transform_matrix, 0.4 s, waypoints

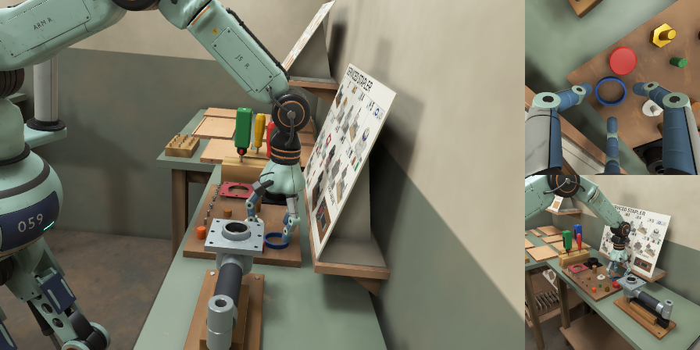R 561 159 56, -1 0 -100, -71 70 0, 67, tips 0 -41 147, 36 21 147, -36 20 147. Base. Camera 747 -571 466, -28 89 -37, 94 33 8
matrix: -0.702 -0.712 -0.011 0.561 -0.712 0.702 -0.004 0.159 0.010 0.005 -1.000 0.056; gripper: 0.067; thumb: 0.000 -0.041 0.147; index: 0.036 0.021 0.147; middle: -0.036 0.020 0.147
base: 0.000 0.000 0.000

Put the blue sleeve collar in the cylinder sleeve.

matrix: -0.702 -0.712 -0.009 0.562 -0.712 0.702 -0.005 0.156 0.010 0.003 -1.000 0.054; middle: -0.036 0.021 0.147
